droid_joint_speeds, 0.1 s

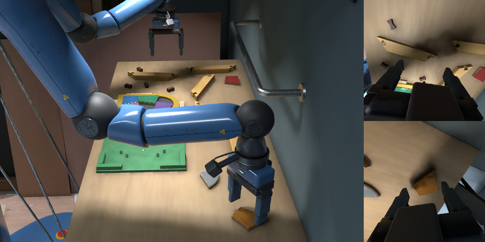R joints 27 21 78 0 -99 -41, 515 -425 38, 0 0 -100, 25 -97 0, 76. L joints 15 26 85 -1 -111 58, 567 352 111, 0 0 -100, 95 -30 0, 94. Torso joints 641. Base. Camera 168 -1032 668, 27 82 -51, 95 -32 -1

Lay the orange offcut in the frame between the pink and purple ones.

[-0.01, -0.01, -0.12, 0.00, 0.14, 0.00, 0.19, 0.00, 0.00, 0.01, 0.00, 0.00, 0.00, 0.00, 0.000, 0.000, 0.000, 0.00]
